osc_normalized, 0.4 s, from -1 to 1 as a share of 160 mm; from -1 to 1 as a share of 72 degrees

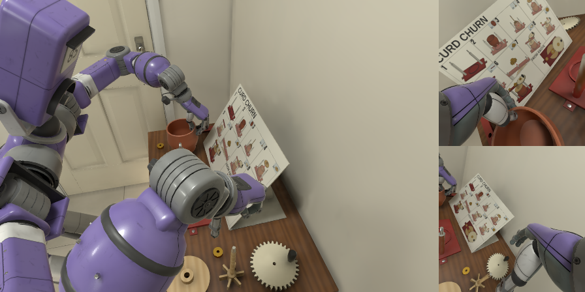R 519 -312 303, 1 1 -100, 87 50 1, 85, tips 15 -4 124, 24 94 126, 6 98 125, -10 40 66. L 500 194 112, -16 5 -99, -94 30 17, 0, tips 15 -42 123, 21 -57 125, 4 -57 125, -12 -52 122. Base. Camera 430 -579 740, 15 72 -68, 98 -21 0

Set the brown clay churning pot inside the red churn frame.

[-0.001, -0.006, -0.492, 0.013, -0.022, 0.002, -0.04, 0.001, 0.100, 0.001, 0.000, -0.098, 0.001, 0.000, -0.095, 0.000, 0.000, 0.000, 0.000, 0.139, -0.118, 0.252, 0.000, 0.001, 0.217, 1.00, 0.011, -0.025, -0.020, -0.002, 0.008, -0.006, -0.003, 0.011, -0.006, 0.000, 0.000, 0.000, 0.000, 0.000, 0.000]
